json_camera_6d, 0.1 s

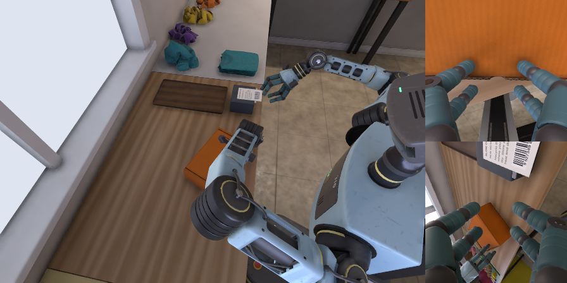R 236 -203 982, -72 50 47, 69 45 57, 38, tips 19 -27 131, 19 27 131, -19 27 131, -19 -27 131. L 88 90 861, -9 52 85, 56 -68 48, 51, tips 19 33 131, 19 -34 131, -19 -33 131, -19 33 131. Base. Camera 846, -1 -57 -82
{"right": {"position": [0.236, -0.203, 0.982], "rotation": [-0.075, -0.737, 0.672, 0.687, 0.450, 0.571], "gripper": 0.038, "thumb": [0.019, -0.027, 0.131], "index": [0.019, 0.027, 0.131], "middle": [-0.019, 0.027, 0.131], "ring": [-0.019, -0.027, 0.131]}, "left": {"position": [0.088, 0.090, 0.861], "rotation": [-0.827, -0.512, 0.234, 0.556, -0.681, 0.477], "gripper": 0.051, "thumb": [0.019, 0.033, 0.131], "index": [0.019, -0.034, 0.131], "middle": [-0.019, -0.033, 0.131], "ring": [-0.019, 0.033, 0.131]}, "base": [0.000, 0.000, 0.000]}

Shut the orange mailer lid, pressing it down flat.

{"right": {"position": [0.279, -0.254, 1.014], "rotation": [0.159, -0.805, 0.572, 0.680, 0.510, 0.528], "gripper": 0.038, "thumb": [0.019, -0.027, 0.131], "index": [0.019, 0.027, 0.132], "middle": [-0.019, 0.026, 0.131], "ring": [-0.019, -0.026, 0.130]}, "left": {"position": [0.071, 0.073, 0.835], "rotation": [-0.828, -0.505, 0.245, 0.556, -0.682, 0.476], "gripper": 0.051, "thumb": [0.018, 0.033, 0.131], "index": [0.019, -0.033, 0.131], "middle": [-0.019, -0.033, 0.131], "ring": [-0.019, 0.034, 0.131]}, "base": [0.000, 0.000, 0.000]}
